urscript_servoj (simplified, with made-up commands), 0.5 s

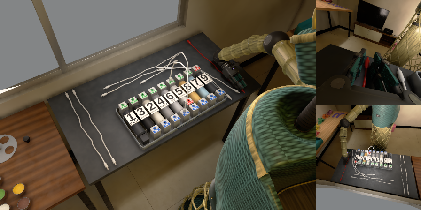R joints 82 10 24 51 -43 -108 -3, 685 -294 31, -86 -37 -34, -40 92 1, 23. Torso joints 826. Base. Camera -213 464 1295, 56 -14 -82, -22 -98 2
servoj([1.4386, 0.1672, 0.4243, 0.8831, -0.7443, -1.8813, -0.0503])
rq_move(202)
set_torso([0.826])
set_base([0.000, 0.000, 0.0000])

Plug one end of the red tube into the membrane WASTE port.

servoj([1.4345, 0.1588, 0.4165, 0.8888, -0.7623, -1.8673, -0.0616])
set_base([0.000, 0.000, -0.0004])
